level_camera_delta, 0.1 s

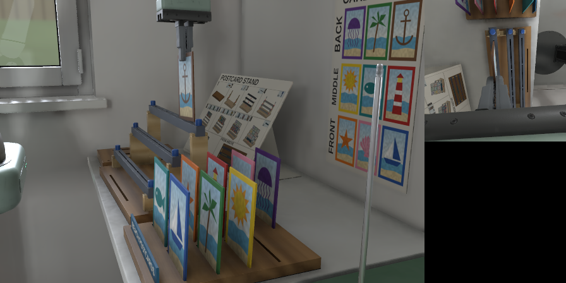R -60 14 927, 2 100 -9, -92 -2 -40, 2. Base. Camera 348, 0 22 98, 100 0 0

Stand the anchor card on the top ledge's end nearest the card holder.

R501504498502500501498 B500500500
